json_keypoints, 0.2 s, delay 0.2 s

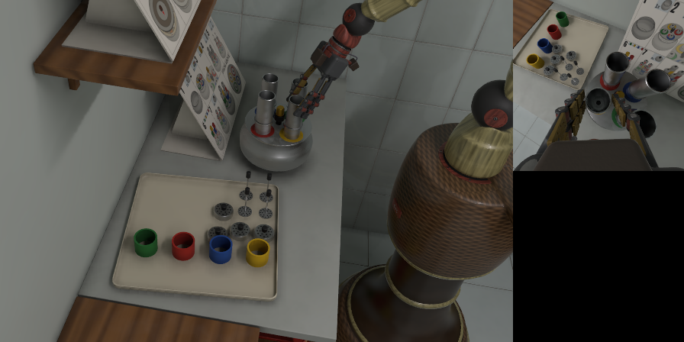R 498 -185 235, 46 10 -88, 23 -97 1, 57. Camera 883 1023 1168, -17 -70 -69, -98 15 9
{"arm": {"points": [442.4, -196.9, 340.7, 489.3, -147.2, 234.8, 507.0, -222.1, 235.5]}}

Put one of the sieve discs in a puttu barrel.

{"arm": {"points": [443.2, -197.6, 351.7, 489.4, -146.6, 246.1, 507.2, -221.5, 245.8]}}
